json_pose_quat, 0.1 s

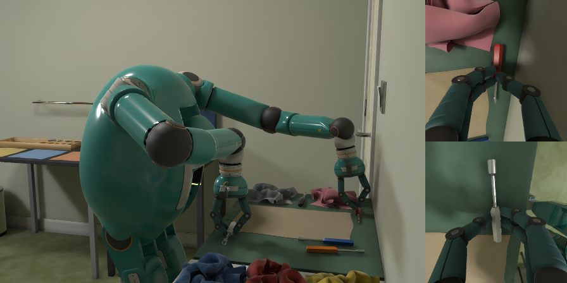R 288 -190 853, 0 -1 -100, -100 -3 0, 13, tips 0 -15 145, 12 14 146, -12 15 146. L 612 109 857, 21 1 -98, 98 -1 21, 0, tips 0 8 146, 12 -8 147, -12 -7 147. Base. Camera 572 -1354 1299, -27 95 -17, 96 27 -1
{"right": {"position": [0.288, -0.190, 0.853], "rotation": [0.004, 0.719, -0.695, 0.002], "gripper": 0.013, "thumb": [0.000, -0.015, 0.145], "index": [0.012, 0.014, 0.146], "middle": [-0.012, 0.015, 0.146]}, "left": {"position": [0.612, 0.109, 0.857], "rotation": [0.074, 0.705, 0.701, 0.079], "gripper": 0.000, "thumb": [0.000, 0.008, 0.146], "index": [0.012, -0.008, 0.147], "middle": [-0.012, -0.007, 0.147]}, "base": [0.000, 0.000, 0.000]}

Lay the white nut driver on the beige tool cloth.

{"right": {"position": [0.294, -0.180, 0.861], "gripper": 0.000, "thumb": [0.000, -0.003, 0.140], "index": [0.012, 0.006, 0.143], "middle": [-0.012, 0.006, 0.143]}, "left": {"position": [0.613, 0.109, 0.858], "gripper": 0.029, "thumb": [0.000, 0.024, 0.145], "index": [0.012, -0.023, 0.147], "middle": [-0.012, -0.023, 0.147]}}
